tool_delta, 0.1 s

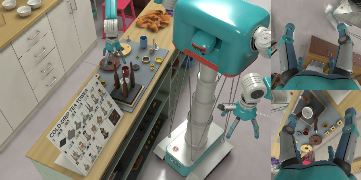R -168 1031 1207, -3 100 2, -87 -3 50, 124, tips 0 -69 125, 87 0 116, 0 68 125, -87 0 116. L 356 905 641, 0 100 0, -69 0 73, 126, tips 0 73 123, 73 0 123, 0 -73 123, -73 0 123. Base. Camera 2118, -4 73 68, 100 5 0

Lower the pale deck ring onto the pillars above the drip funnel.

R500500500500500500503t500496499i508500494m500504498r492500493 L500500500
